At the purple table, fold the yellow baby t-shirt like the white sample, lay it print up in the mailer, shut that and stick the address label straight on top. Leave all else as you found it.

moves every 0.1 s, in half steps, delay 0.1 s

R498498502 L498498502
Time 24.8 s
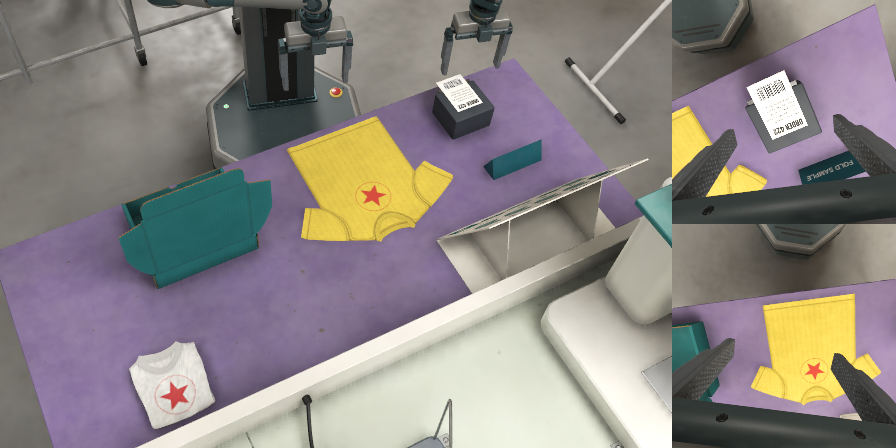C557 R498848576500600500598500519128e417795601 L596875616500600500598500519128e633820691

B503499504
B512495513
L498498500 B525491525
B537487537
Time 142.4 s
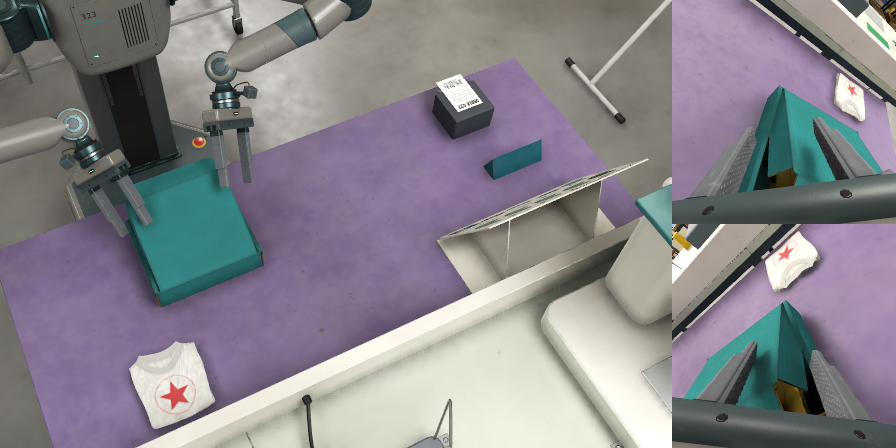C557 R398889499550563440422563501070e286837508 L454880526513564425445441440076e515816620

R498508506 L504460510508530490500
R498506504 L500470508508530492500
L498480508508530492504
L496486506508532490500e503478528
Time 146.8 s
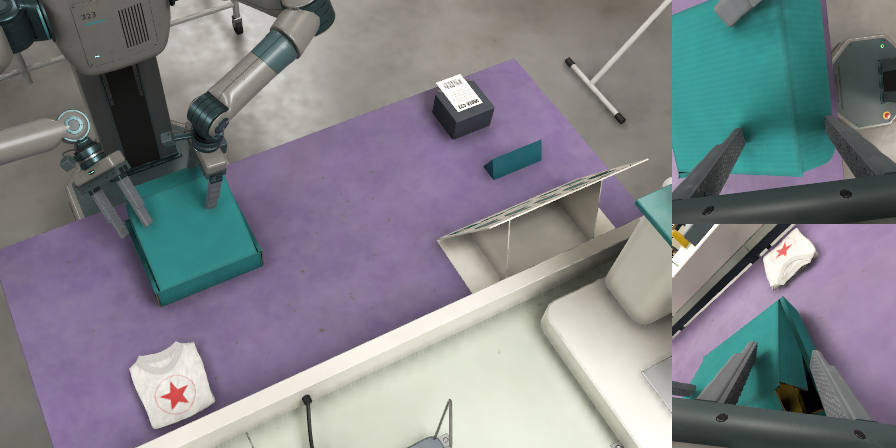C557 R397891500550563440422563501070e286838508 L432885527482598504455488589106e493806593

hold
R498490500500498502503
R498482498500498502505
R496470494502496502500
R494460490504494504500
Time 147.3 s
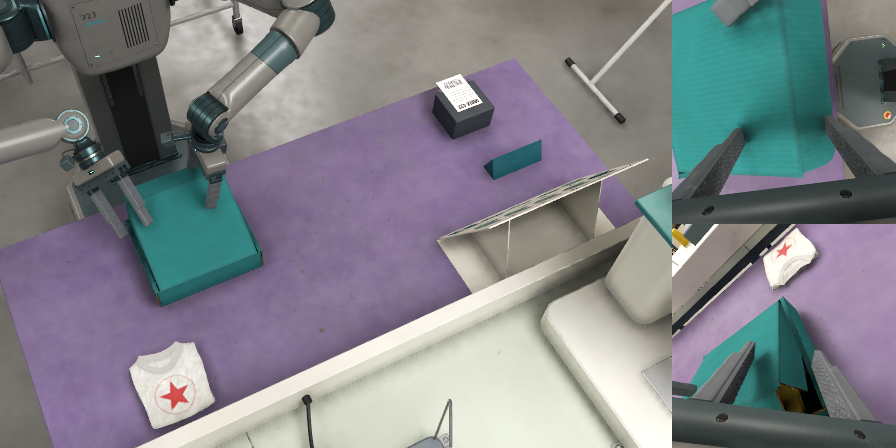C557 R397890500550563441422562501075e286837509 L432885527482598504455488589106e493806593

R494454488504492504500
R494452486506490506505e472456513
R496462486506490506500
R500470484506490506500
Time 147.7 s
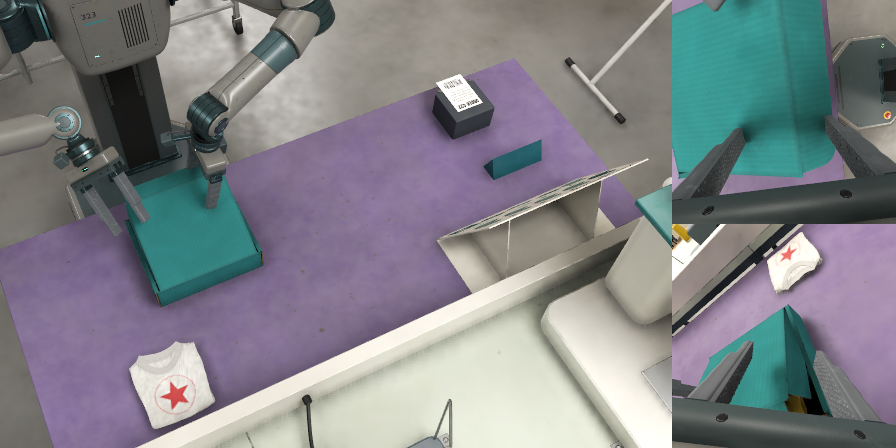C557 R396883497551566444420560499080e281831510 L432885528482598504455488589106e493806593

R506482482508488508500
R514490480508486508500
R521498477510482510500
R529500475512480510500
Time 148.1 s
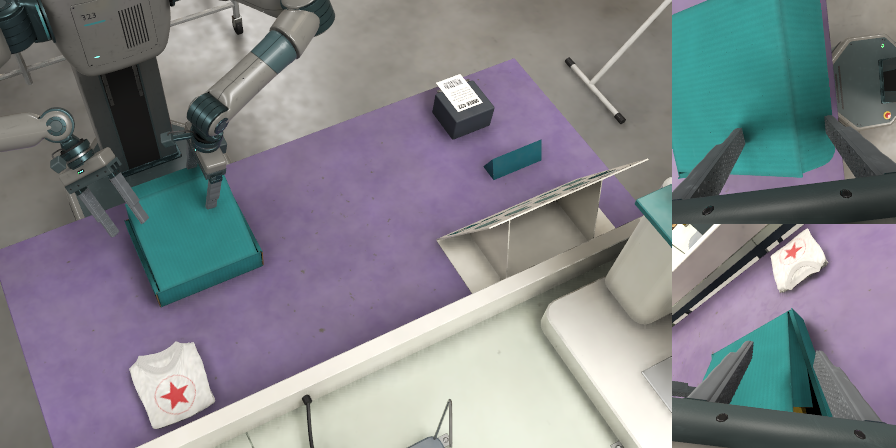C557 R397879494551571451418557496080e279826512 L432885528482598504455488589106e493806593

R537500469512478512500
R543500467514476514500e542482489
R549502465514474514500e556482487
R551504463516474514500e564482486
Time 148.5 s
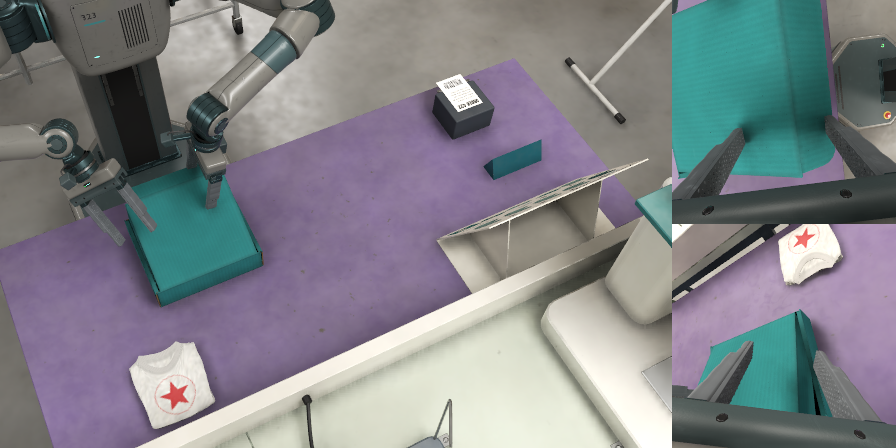C557 R402880489551577463415552490080e283824511 L432885527483598504455488589106e493806593

R555504463516474514500e574494484
R557504463516474516500
R557504467514474516500
R557506471514474516500
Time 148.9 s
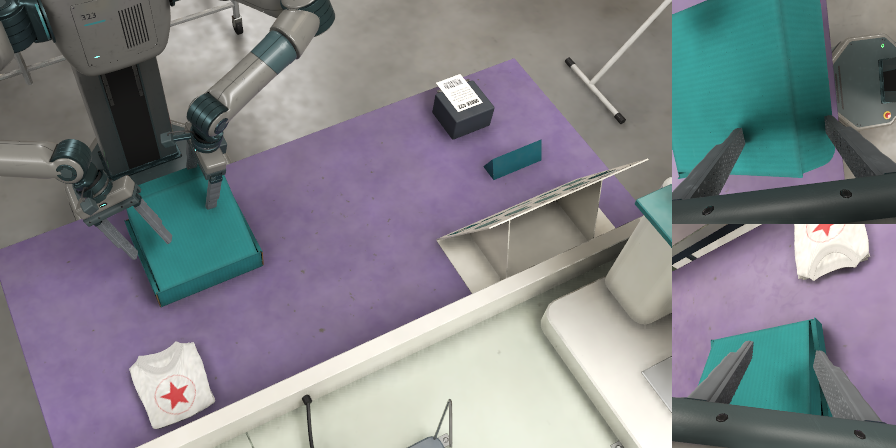C557 R411881482549585479413545481080e294822508 L432885527483598504455488589106e493806593

R555508475514474514500
R555510479514476512500
R558514487512478510500
R562524492512480512500
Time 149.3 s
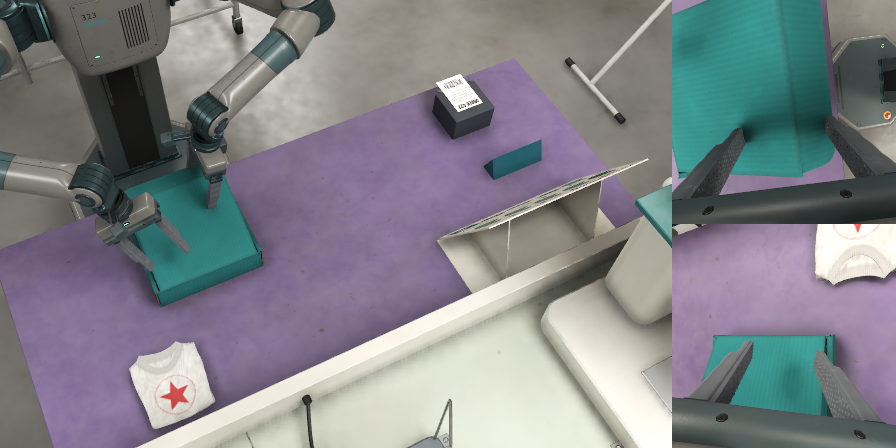C557 R421882476543590495413540472080e310824506 L432885527482598504455488589106e493806593

R570532496510480512500
R578544500510480512500
R580552504510480510500
R574556508510484510500
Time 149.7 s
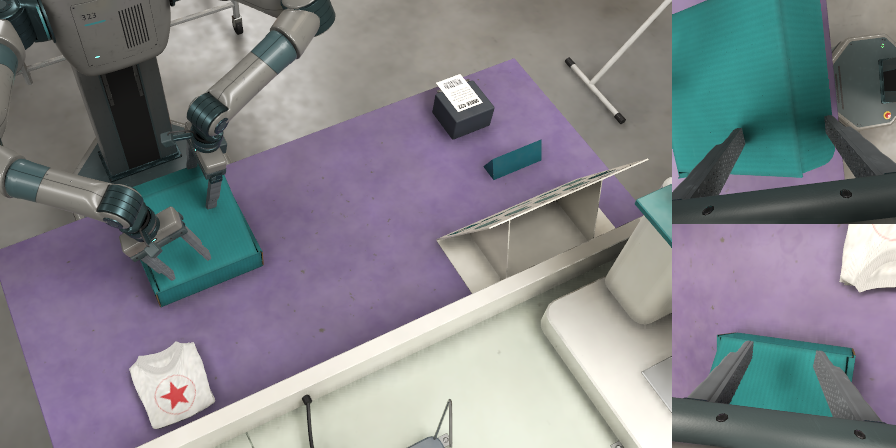C557 R432888475537593507414537464080e330828506 L432885528482598504455488589106e493806593

R562556510506488508500
R548554511504492506500
R530550509
R516550510500498500500
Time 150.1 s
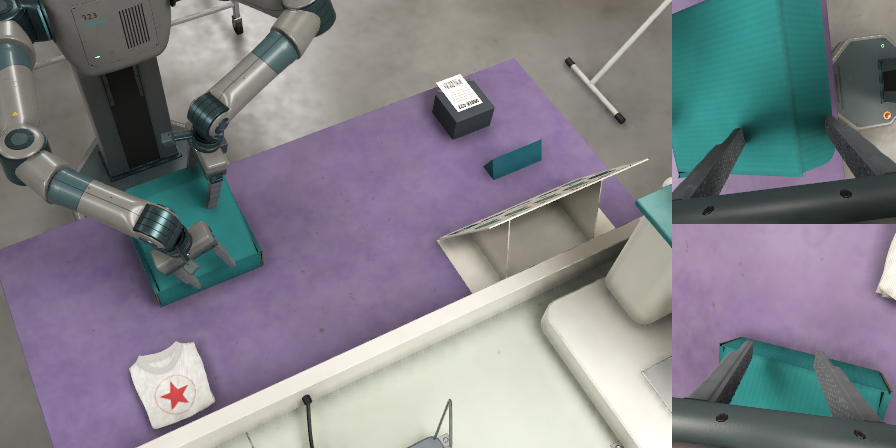C557 R444898476531594515416534459080e350834511 L432885528482598504455488589106e493806593

R508548510
R504546512
R502538510
R498528510
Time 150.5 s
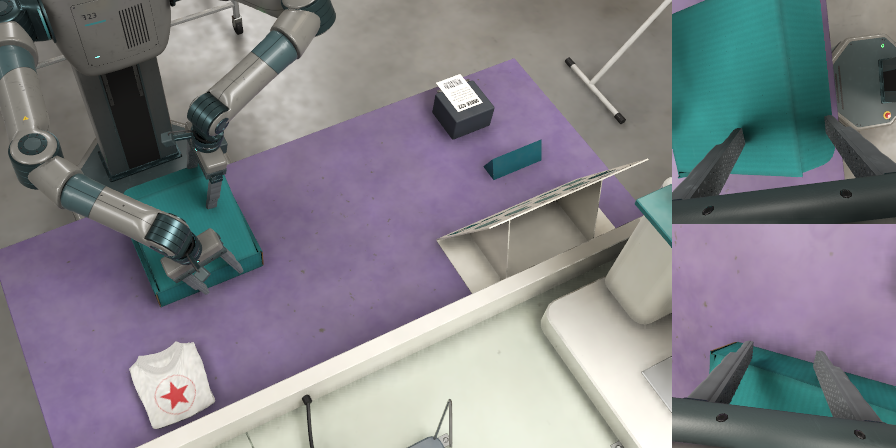C557 R447906477531594515416534458080e353839512 L432885528482598504455488589106e493806593

R496518510
R494512510
R494506510
hold
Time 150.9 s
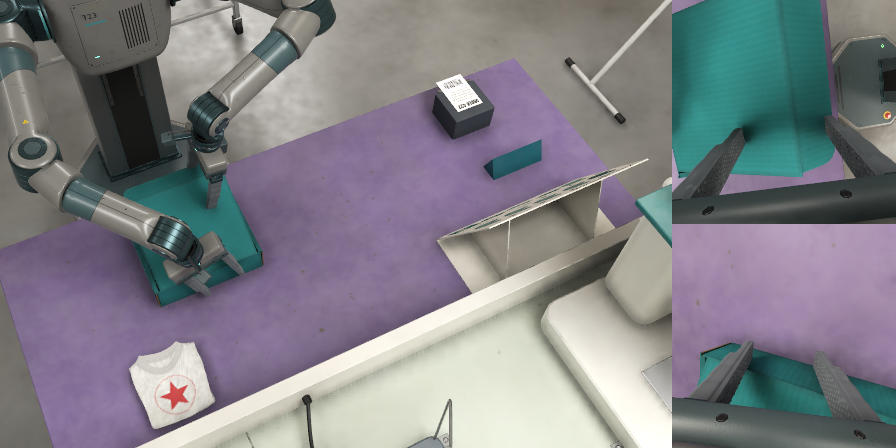C557 R447911479531594515416534458080e352841511 L432885528482598504455488589106e493806593

hold
hold
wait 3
R496496502
hold
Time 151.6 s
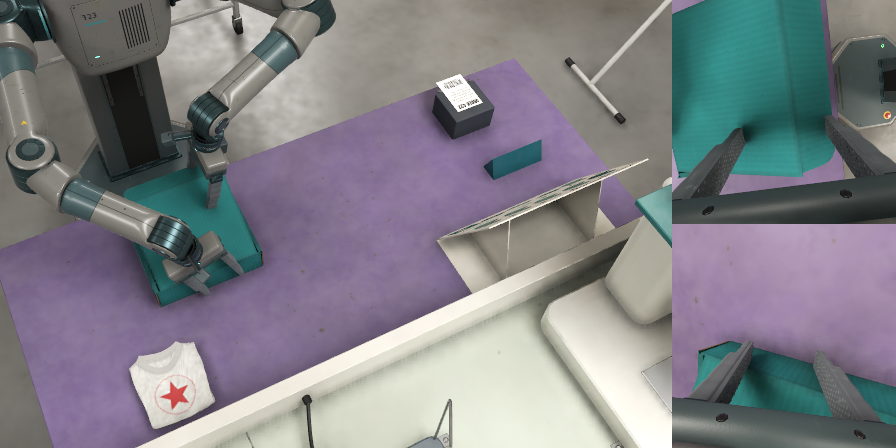C557 R446911479531594515416534458080e351842511 L432885528482598504455488589106e493806593

hold
hold
L500502502498500498497
L500504500494500496500
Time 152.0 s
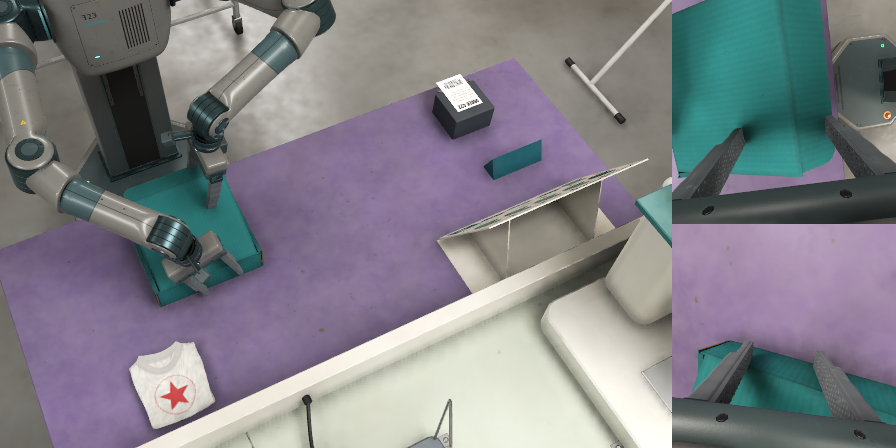C557 R446911479531594515416534458080e350841511 L432885528482598504455488589106e493806593

L500506500490500494496
L500506498486500492494
L502508498482500492500e504486510
L502510498480500490496
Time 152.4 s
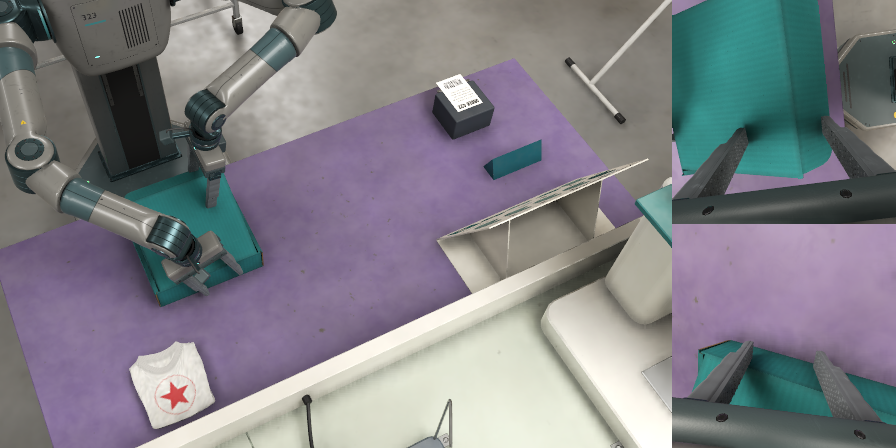C557 R446911479531594515416534458080e350841511 L432886527486599498455495589098e493805594

L502512498480500490500
L502512498480502488494
L502512496480502488500
L502514494478502489495
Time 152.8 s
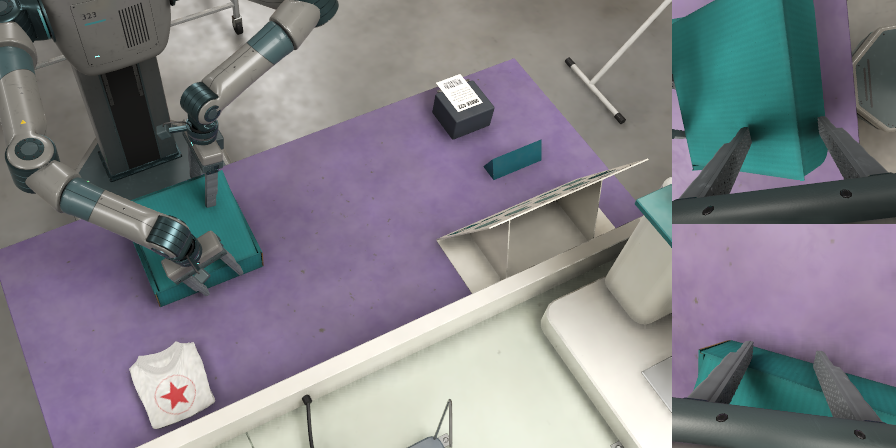C557 R446911479531594515416534458080e350841511 L432888527491599487455508589089e494802597

L502516494478500489500
L502514494478500489494
L504514494478500489500
L504512494480500490496
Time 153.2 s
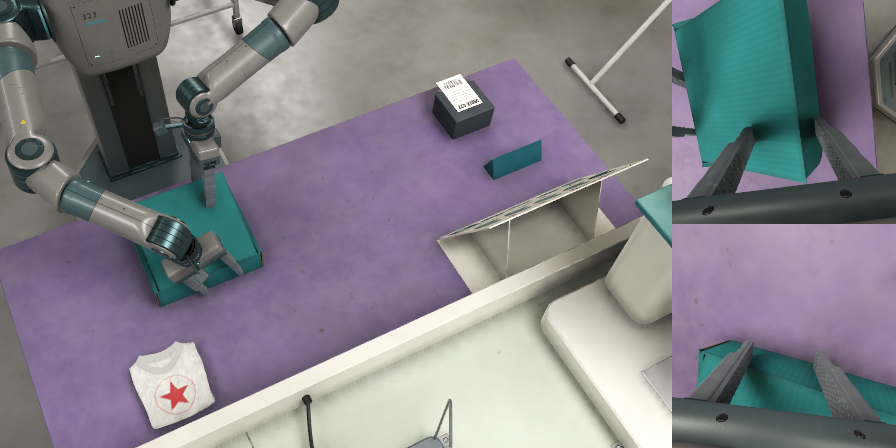C557 R446911479531594515416534458080e350841511 L433891526497597475456521588080e494800598

L504512494480500490500
L502512496482500492500e496498498
L502512496484500492500
L500510498488500494496
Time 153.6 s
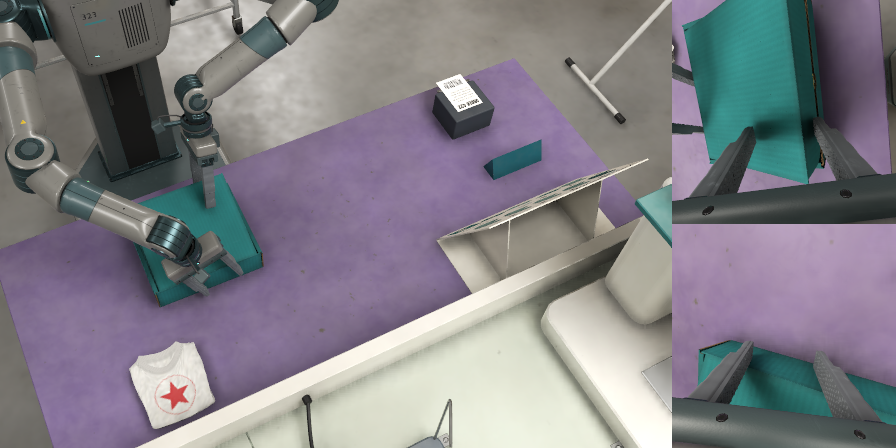C557 R446911479531594515416534458080e350841511 L433893526502594465458532585077e494799598

L500510498
L500512498496500498497
L500512500502500500500
L500510500506500504500
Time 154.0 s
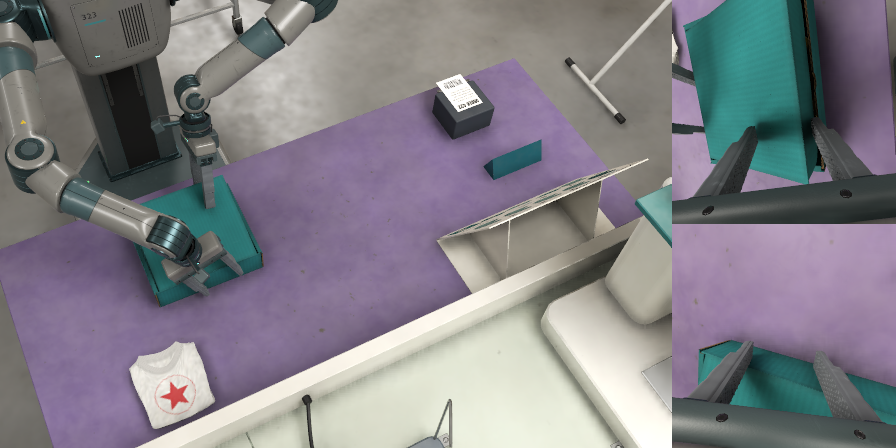C557 R446911479531594515416534458080e350841511 L433895526503592462458536584072e494799598

L500508500512500506500
L500506500514500508500
L500504498512500506497
hold
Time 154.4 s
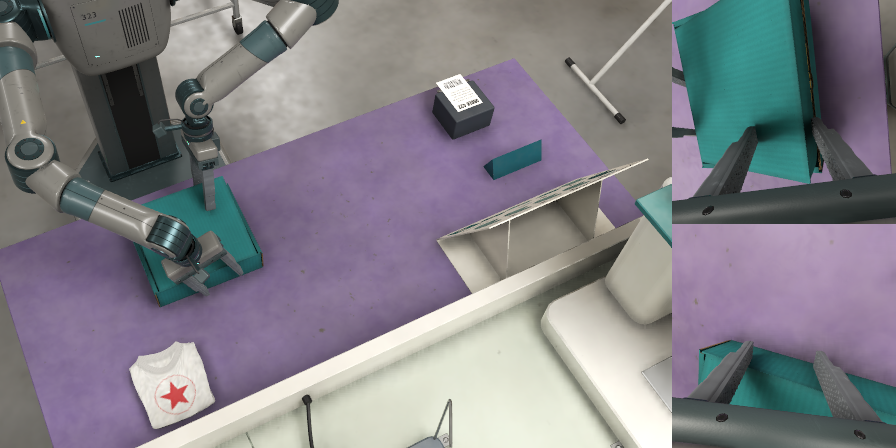C557 R446911479531594515416534458080e350841511 L433896526500595468457529586071e494801597

hold
hold
hold
L500502500502500500504
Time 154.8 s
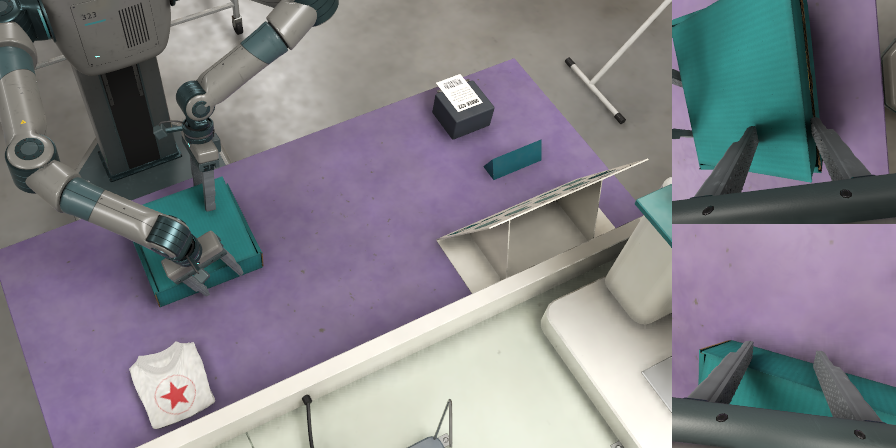C557 R446911479531594514416534458080e350841511 L433896526499595470457527586070e494801597

L498504502508500504500
L496506506516500508507
L496508510520500512500
L494508514520500512505
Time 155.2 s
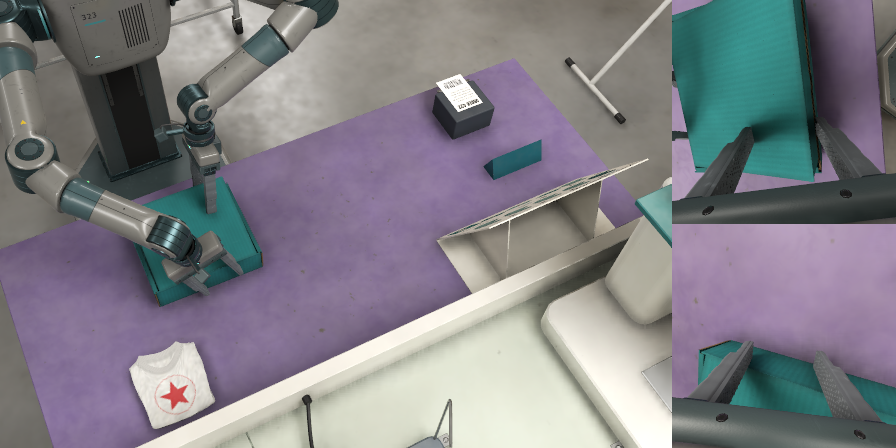C557 R446911479531594515416534458080e350841511 L433897526497597475457521588082e494802596

L492510514518500510500e500518490
R498498502 L492510512514500508500
L494512512512500506500
L496514510510500504503
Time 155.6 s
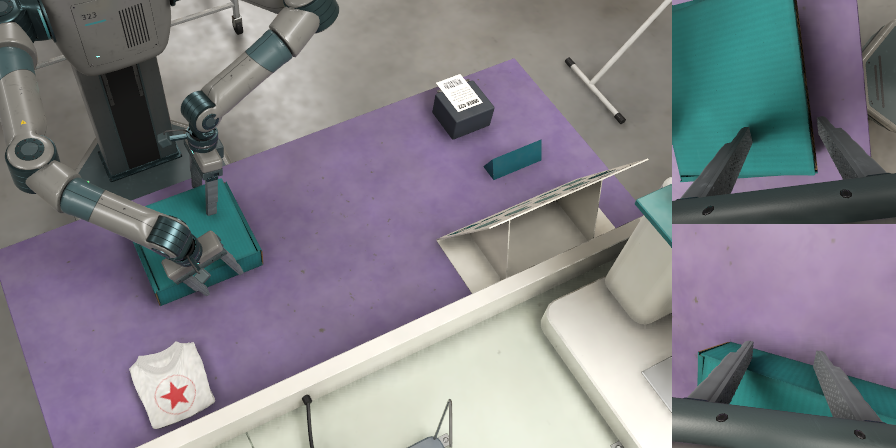C557 R446911479531594515416534458080e350841511 L432898528492599485456510589087e494805595

L496512508510500504500
L496510504508500504500
L498508504508500504500
L498506502506500504500
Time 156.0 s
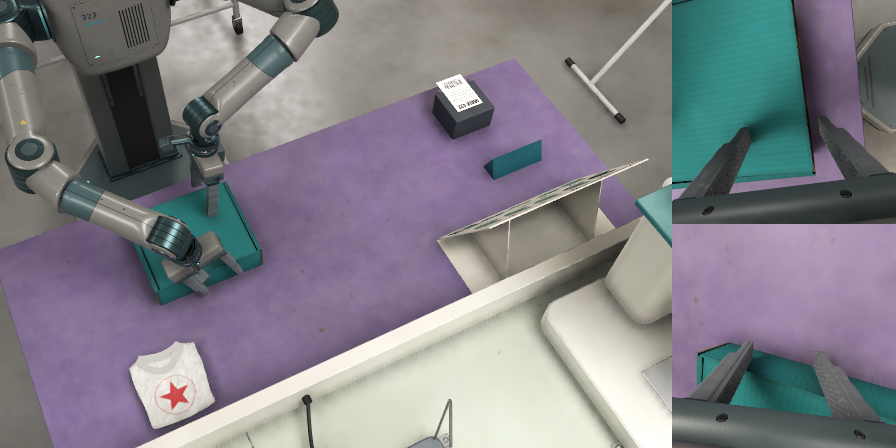C557 R446911479531594515416534458080e350841511 L432900529490599490456505589090e494807594

L498506502
L498504502504500502500
hold
hold
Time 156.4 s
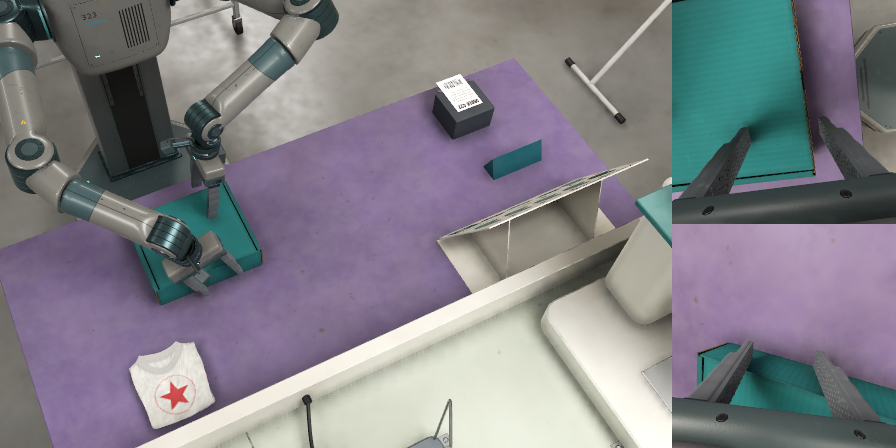C557 R446911479531594515416534458080e350841511 L432901529489599492456502590090e494808594

hold
R498496502 L498498502
R498492500 L498494502
R498486498 L498488502
R498480494 L500482502
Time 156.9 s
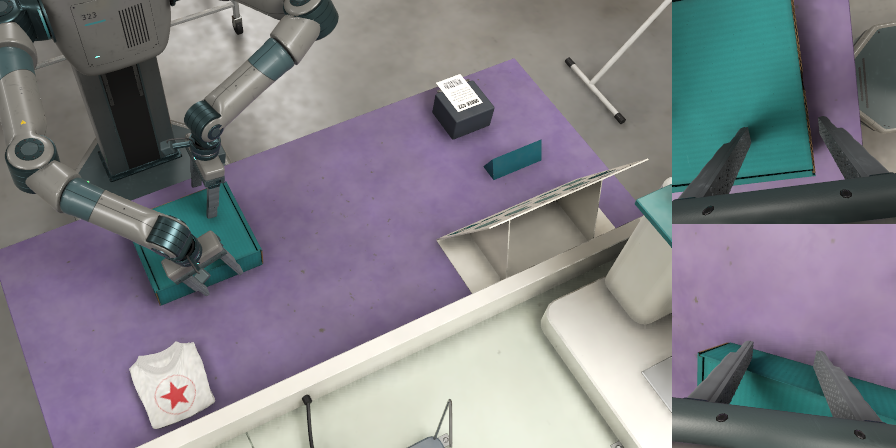C557 R446911479531594515416534458080e350841511 L432901529488599493456501590090e494808594

R496476492 L500474502
R496472490 L500472504
R496470490 L500470504
R496466488500500500491 L502468504500500500491
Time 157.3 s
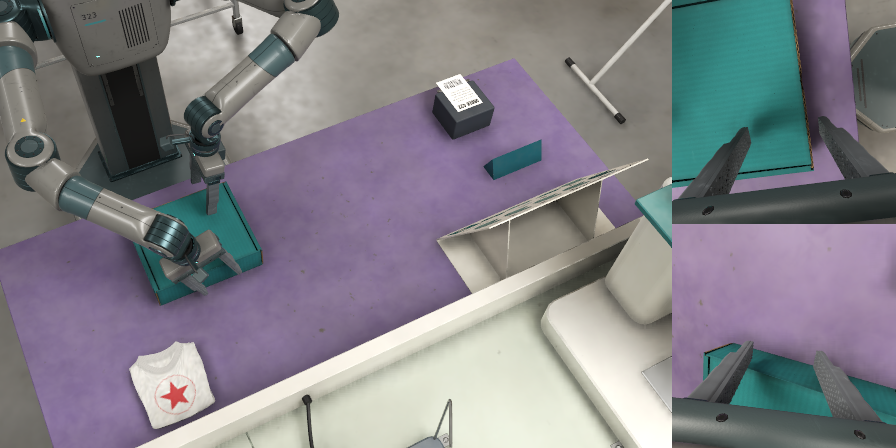C557 R445907477531594515416534458080e351840511 L432897529488599493456501590090e494807594

R496462482496500502500 L506466504498500498500
R493456476490500502490 L510464506496500498482
R489446466480502504500 L516460512492500496500
R483438460472504505492 L524454515488500494491
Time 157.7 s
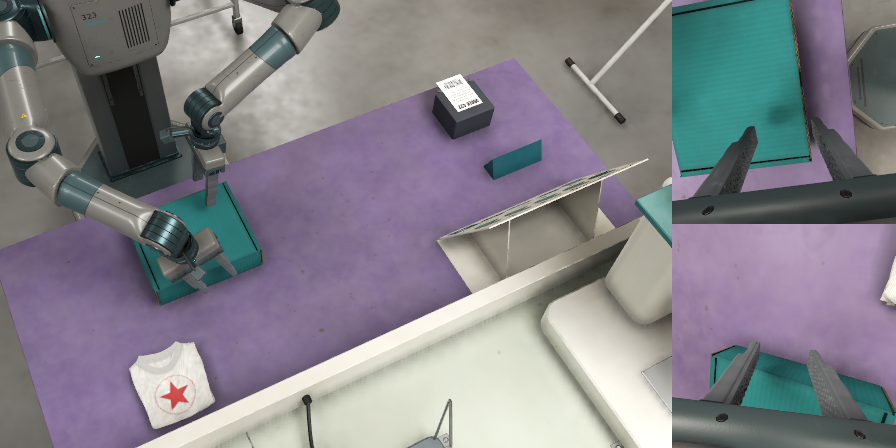C557 R445901474530595512416532457063e352836512 L433892529489599492456503590072e495804596

R481428452464506507500 L532448519484500492500e519462546
R481426446460506507491 L537446521482500490491
R479424445456506509500 L539448523482500490500
R479426445456506509492 L539452523482500490491
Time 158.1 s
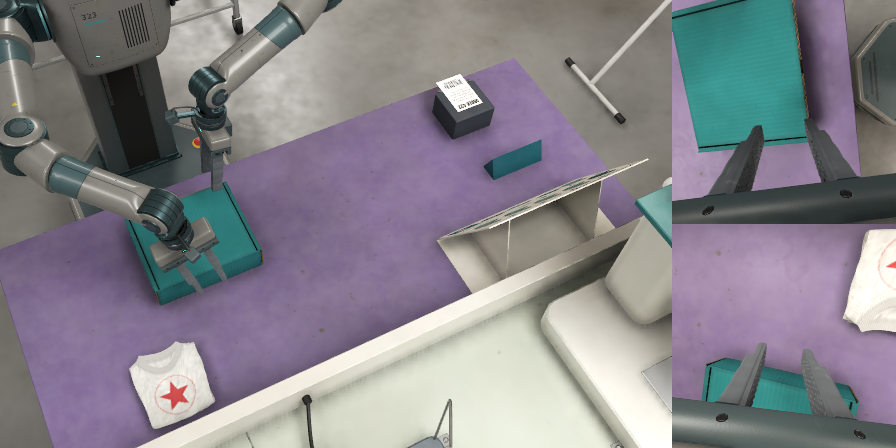C557 R442889465526596492413520454047e349827511 L439883532493598482456513589054e498798604

R481432450458506509500 L537456521484500490500
R483442456464504507491 L532462519486500492491
R487454466472504505500 L526470513488500494500
R489468476480502502500 L518480510492500496500
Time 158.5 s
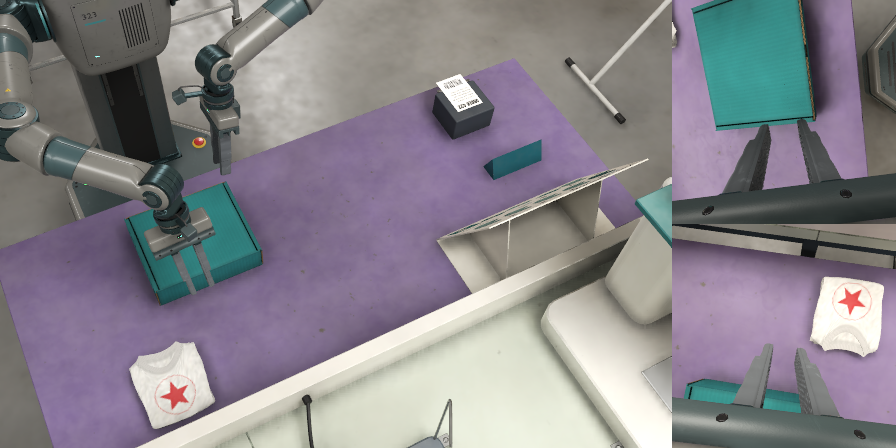C557 R439878457521593469411505454030e347817512 L445876536498596473457524587036e503793614

R494482486488502502500 L508488506
L502494504498500498500
hold
hold
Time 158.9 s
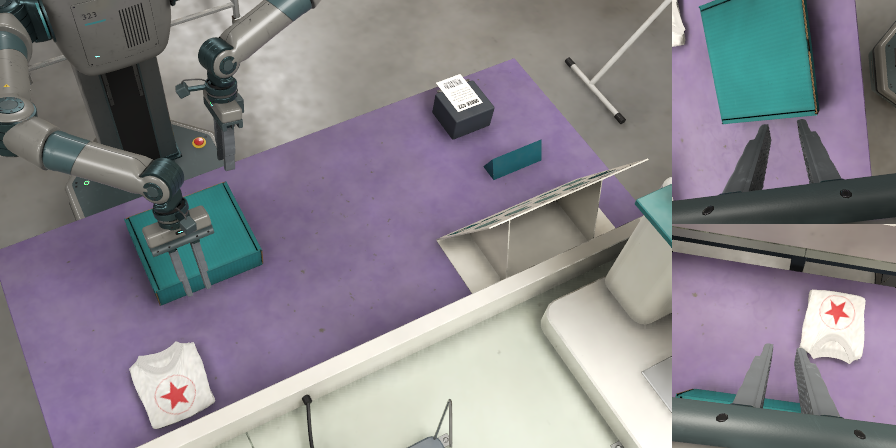C557 R438876454519591462411500455030e346814513 L447874536499595470457527586036e504792617

L498498502
hold
B497501500
B486503500
R496496504 B472507500
B458511500
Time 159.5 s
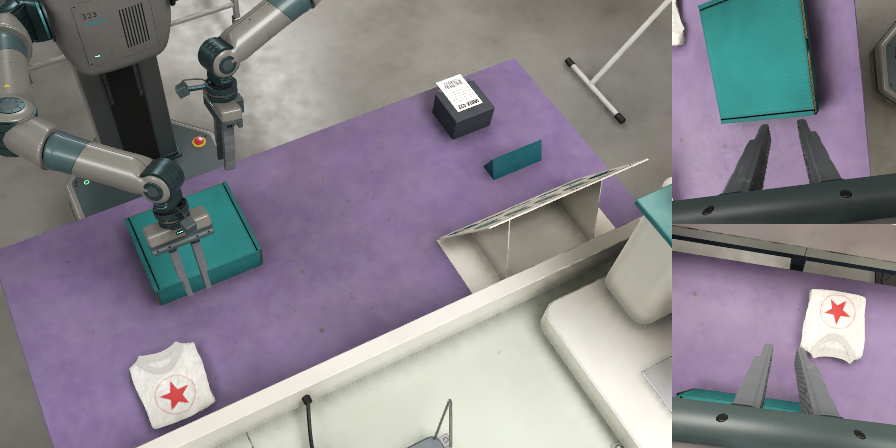C557 R438876455519591463411500455030e346814515 L447875537499595470457527586036e504792619

B448513500
B441514500
B441515500
B445514500
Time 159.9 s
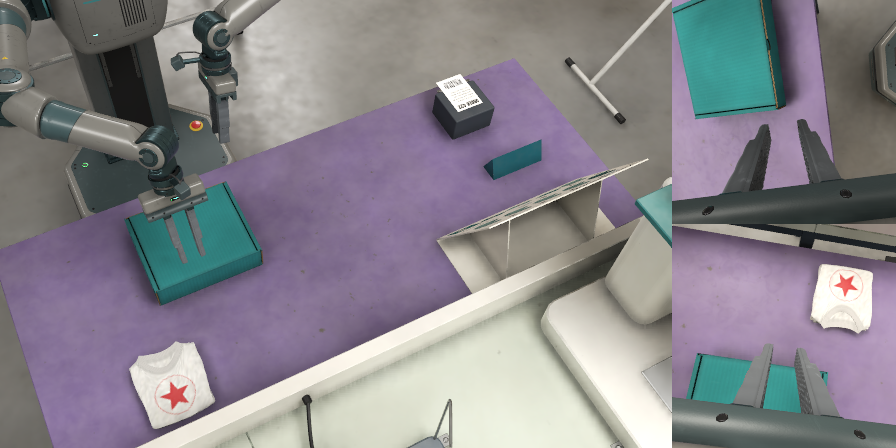C557 R433875477519591462411500455030e341813535 L441874559499595470457527586036e499792640

B452512500
B463509501
B477506500
hold
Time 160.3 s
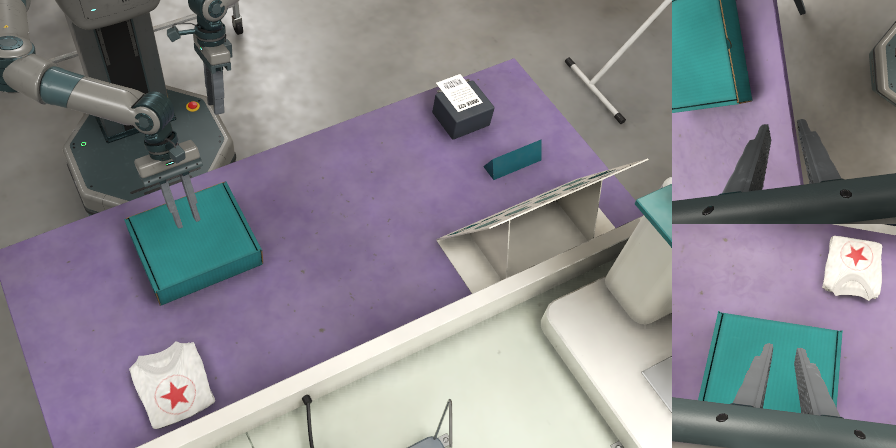C557 R428875498519591462411500455030e337814556 L437874580499595469457527586036e495792660

hold
hold
hold
hold
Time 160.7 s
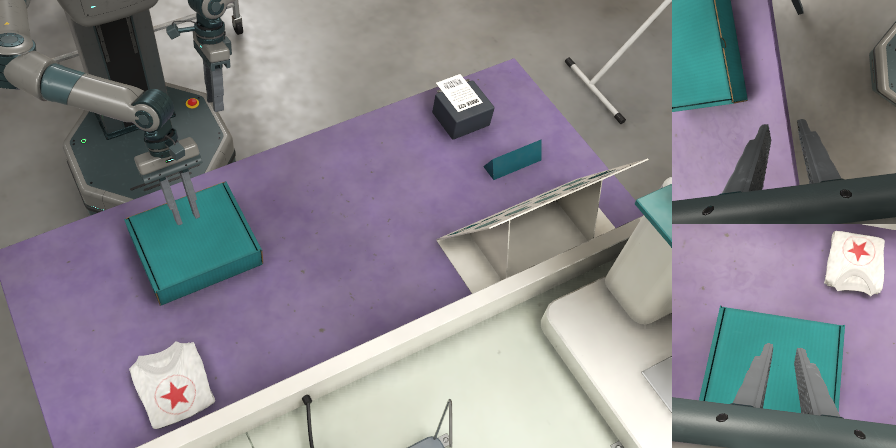C557 R428876498519591463411500455030e337814558 L437875581499595470457527586036e494792662

hold
hold
hold
hold
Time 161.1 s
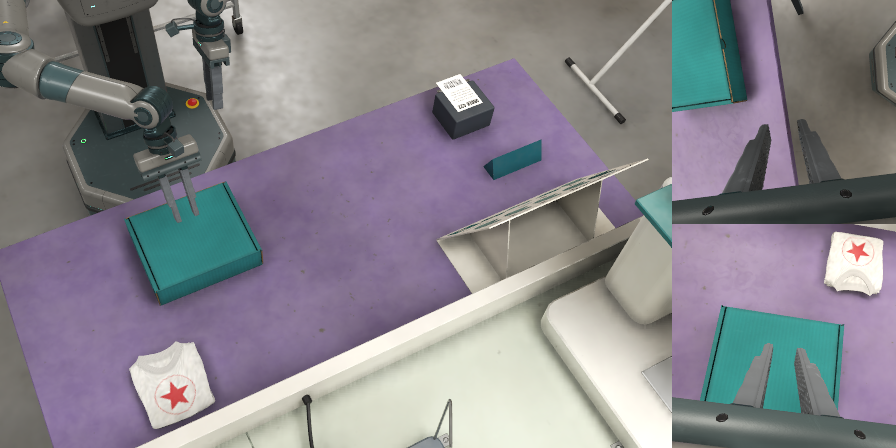C557 R428875499519591462411500455030e336813558 L437874582499595469457527586036e494792662

hold
hold
hold
hold
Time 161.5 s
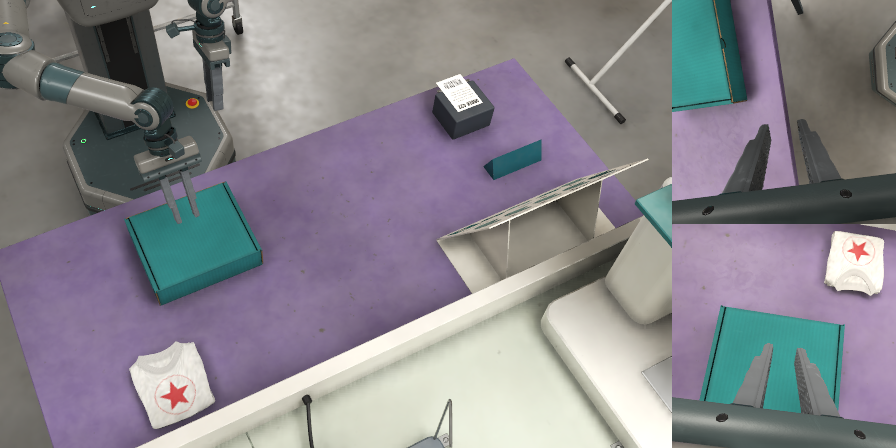C557 R428875499519591462411500455030e336814558 L437874582499595470457527586036e494792662

L500500496498496504500
L504502490496490510500
L508506484492482518500
L513508478491474526500
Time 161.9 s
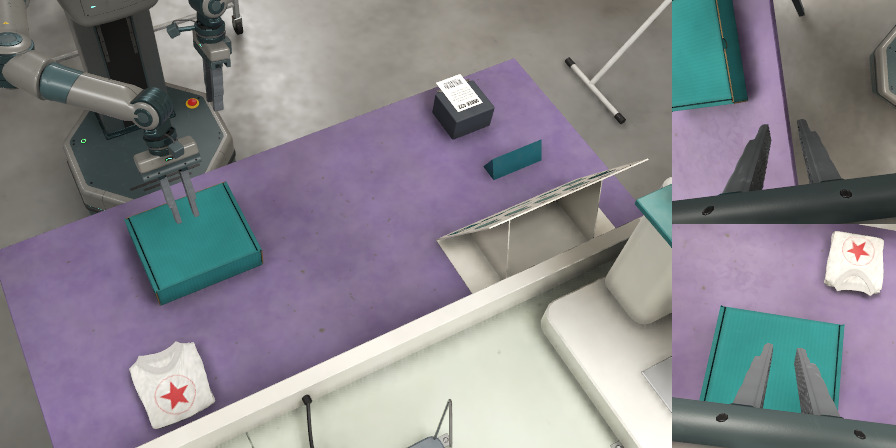C557 R428875499519591462411500455030e336814558 L437874581498595469455527585036e495793663

L519510472489466532500
L529510465487458540500
L539510459485452546500e547560545
L553510457481446554500e549568555
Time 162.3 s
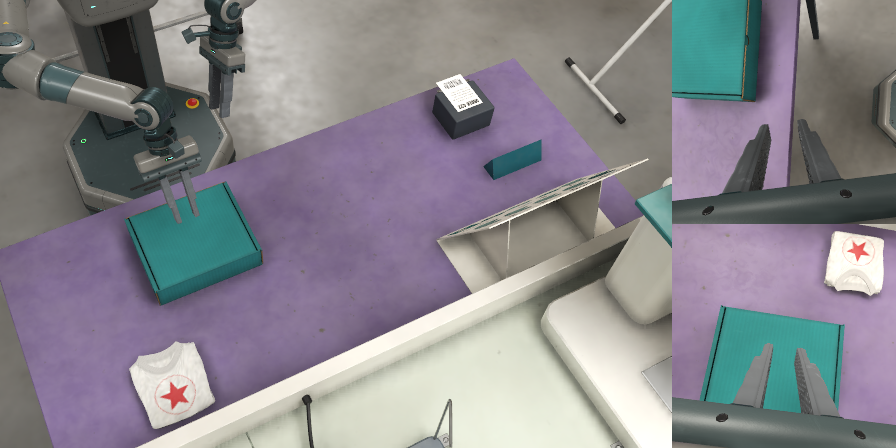C557 R428875499519591462411500455030e336814558 L440876576488592462436522574036e500800667

R498498502 L569510454481440558500
L589510456480434563500
L607512461480428567500
L629512471480424571500
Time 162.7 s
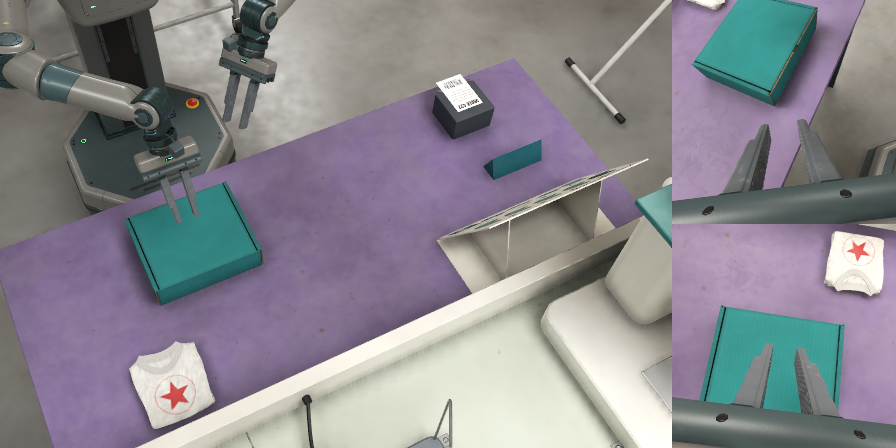C557 R428875499519591462411500455030e336814558 L451878568474581447411502546036e509811678

L650514484478422573500e538586601
L670516500476422573500e531580609
L685518519476422573500
L699520539474422573500
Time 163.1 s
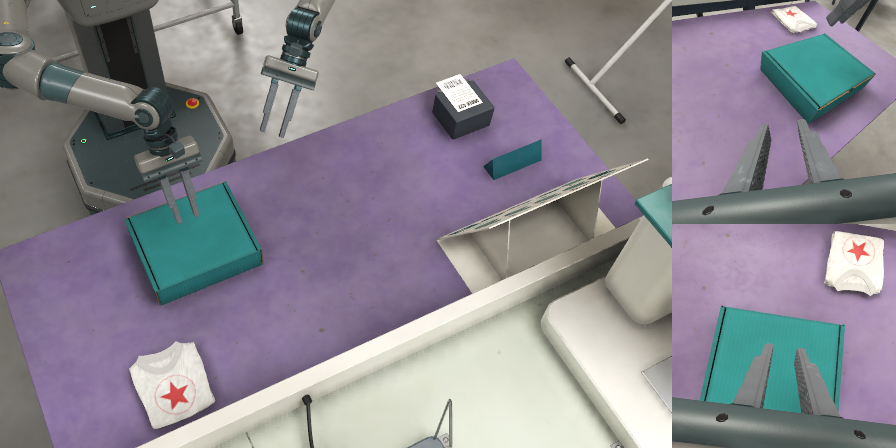C557 R428875499519591462411500455030e336814558 L475881564473562426407465505036e517826695

L708520563472424569500
L712522587470426565500
L709520611467430561500e489548626
L701518631467436555500e483534622
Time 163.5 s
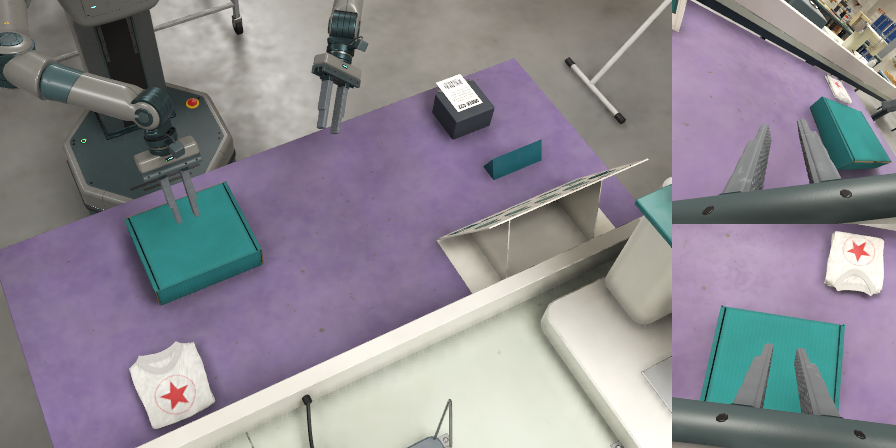C557 R428875499519591462411500455030e336814558 L510885573489540409434428476036e518838717

L692514649467440549500
L678508660467446543500
L660502668467450537500
L640496669467456533500
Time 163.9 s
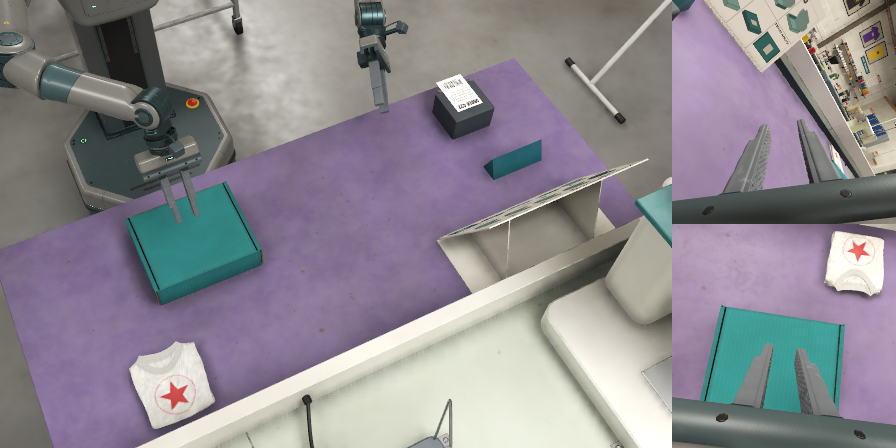C557 R428875499519591462411500455030e336814558 L544888596514522404470408474036e515843739

L620490663469462527500
L600486654472468521500
L579482638476474517500
L561482621480478512500
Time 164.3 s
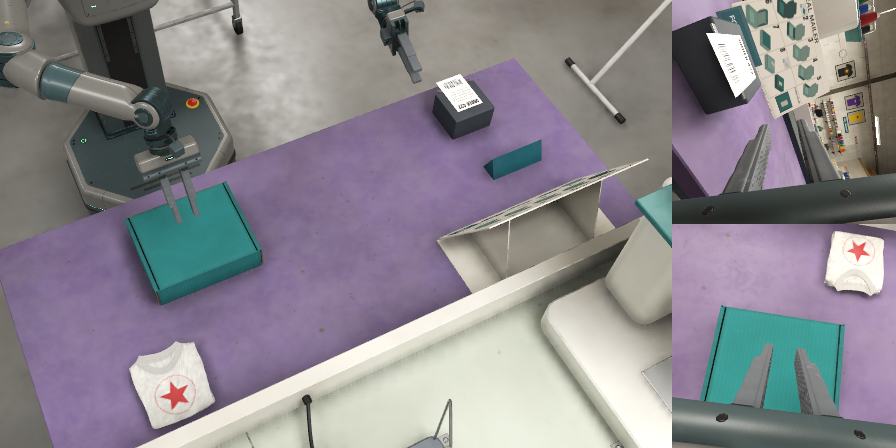C557 R428875499519591462411500455030e336814558 L566888624533509406491401488036e509843756

L546482601482484510500
L534484579486488506500
L521488553490492504500
L511492530
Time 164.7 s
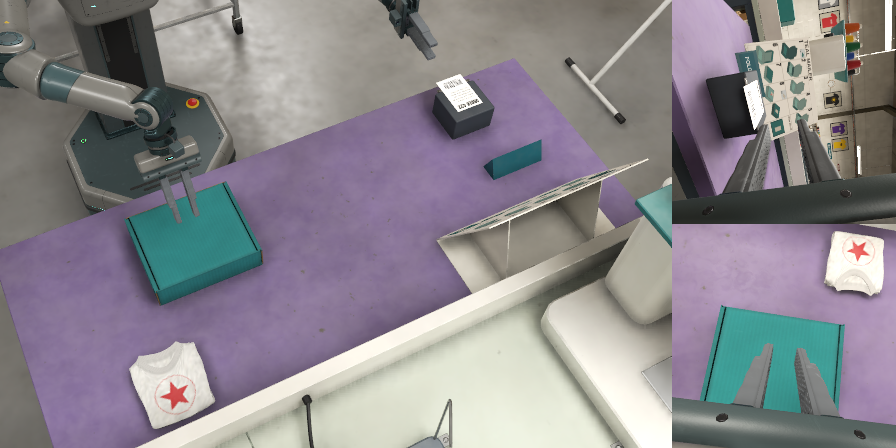C557 R428875499519591462411500455030e336814558 L576885643543501410499400498036e504842764

hold
hold
hold
hold
hold
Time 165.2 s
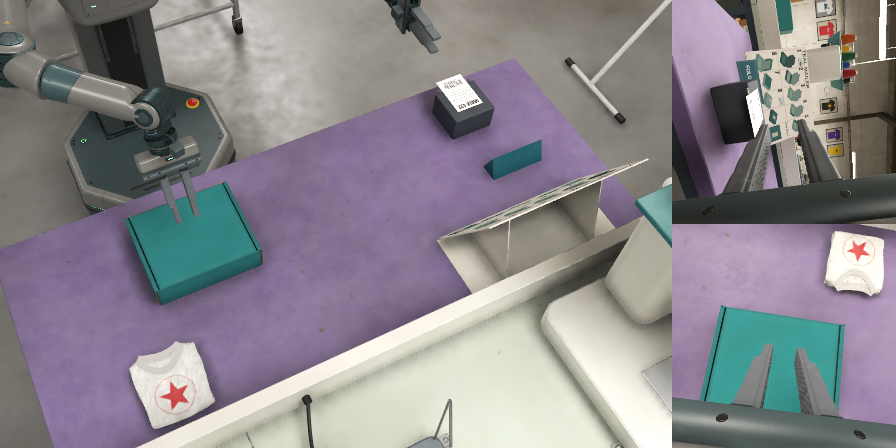C557 R428875499519591462411500455030e336814558 L578884646545500411500400500036e503841766

hold
L496496500
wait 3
L498502498
L500510496500500500497
L504524492
L506534488
L508542484
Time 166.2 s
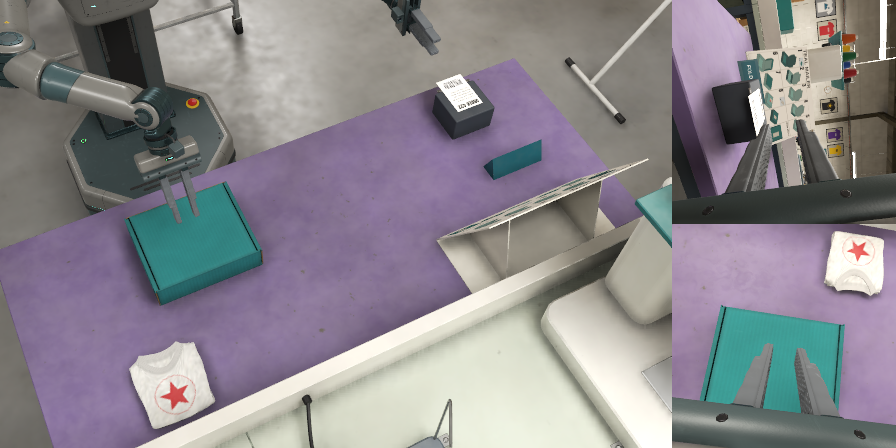C557 R428875499519591462411500455030e336814558 L578886646545500411500400500033e504842765

L512546482
L511540478
L511532478500500500497
L509524478
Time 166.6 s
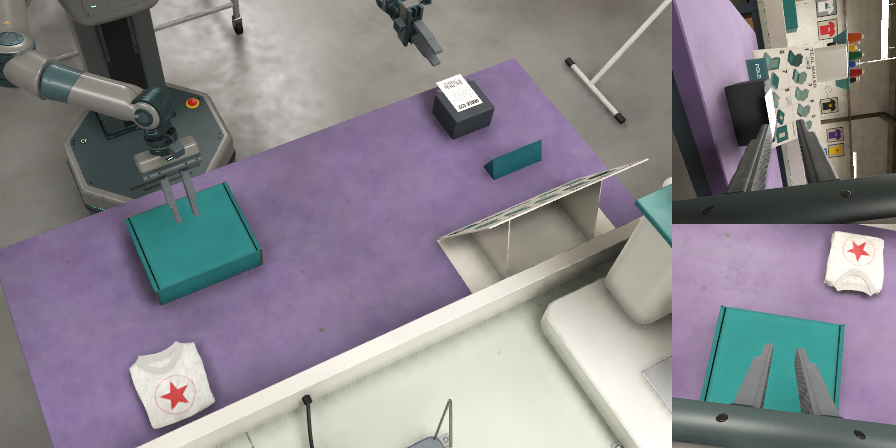C557 R428875499519591462411500455030e336814558 L580894642545500410500400500033e508844758

L511514474
L513510472
L513508468
L515506468
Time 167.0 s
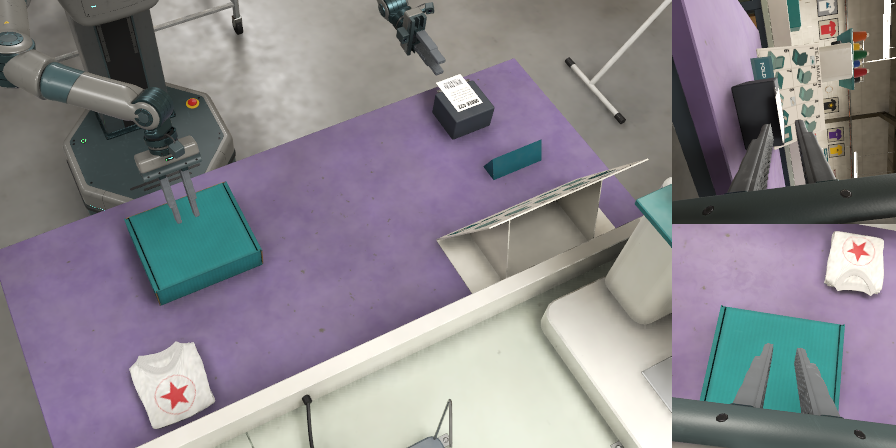C557 R428875499519591462411500455030e336814558 L582898638544500410500400500030e510846752

L513504470500498500497
L511502476
L506500482
hold
